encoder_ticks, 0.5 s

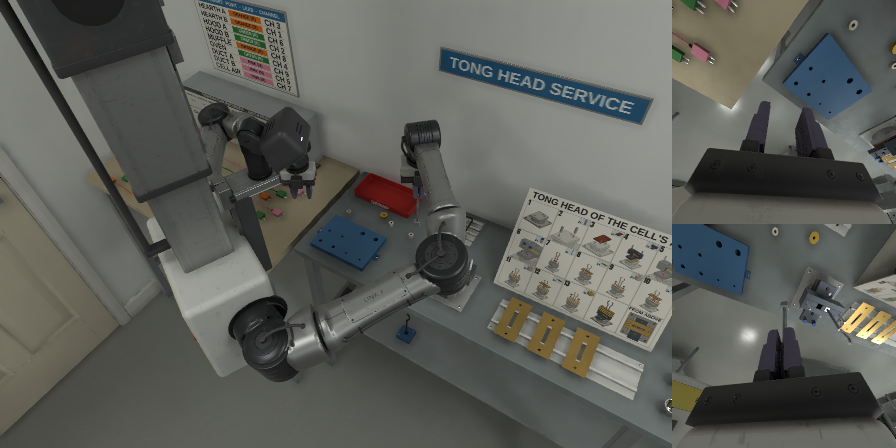R joints 103 14 -84 80 -78 101 10, 549 -9 323, 0 1 -100, 85 -53 -1, 6. L joints 85 68 -76 141 -84 97 -52, 333 273 204, 0 0 -100, 83 -56 0, 34. Torso joints 329. Base. Camera -13 -735 1215, 27 62 -74, 87 -48 -8
3225,2205,1091,2953,1159,3196,2156,6,3016,2826,1188,3649,1095,3157,1460,34,329,0,0,2048

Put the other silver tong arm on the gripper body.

3190,2301,1085,2969,1120,3192,1592,0,3015,2826,1187,3649,1094,3157,1460,34,330,0,0,2048
